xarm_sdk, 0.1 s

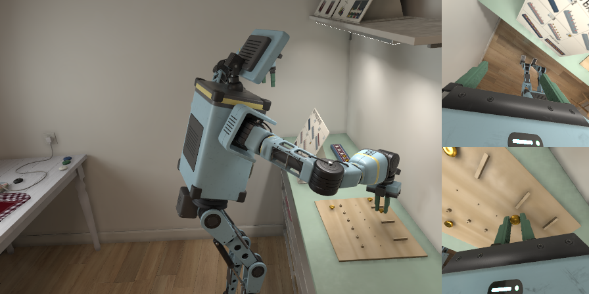R 479 -470 876, 0 0 -100, 55 -84 0, 21. L 379 338 1248, 0 0 -100, 0 -100 0, 110. Base. Camera -387 -1434 1670, 23 90 -37, 95 -29 -10
right.set_servo_cartesian([478.9, -470.0, 876.1, -179.9, 0.2, 33.0])
right.set_gripper_position(159)
left.set_servo_cartesian([379.4, 337.7, 1248.5, -179.8, -0.2, 0.0])
left.set_gripper_position(850)
base.move(0.0, 0.0, 0.0)

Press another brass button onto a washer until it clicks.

right.set_servo_cartesian([467.9, -483.0, 876.1, -179.9, 0.2, 29.0])
right.set_gripper_position(0)
left.set_servo_cartesian([379.4, 337.6, 1248.5, -179.7, -0.2, 0.0])
base.move(0.1, 0.1, 0.0)
